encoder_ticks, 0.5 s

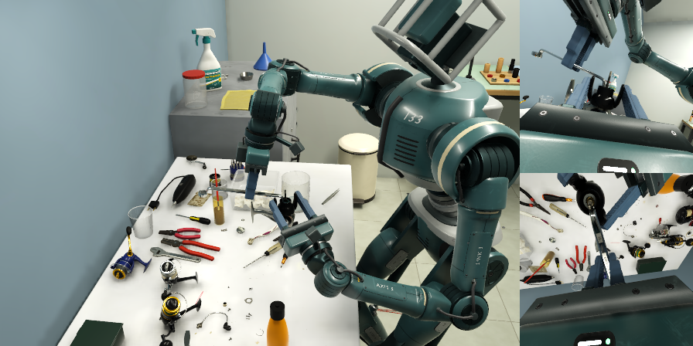R joints 104 3 -88 74 -88 92 -96, 507 51 1036, 20 1 -98, 23 97 6, 12. L joints 6 17 -9 108 -53 56 -77, 427 72 1008, 23 -87 43, -97 -21 9, 56. Torso joints 354. Base. Camera 691 967 1609, -19 -85 -49, -97 23 -2
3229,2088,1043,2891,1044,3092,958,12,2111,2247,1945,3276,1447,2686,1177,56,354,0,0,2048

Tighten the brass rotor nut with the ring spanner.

3216,2092,1047,2874,1062,3099,969,0,2110,2247,1944,3278,1448,2687,1177,46,354,0,0,2048
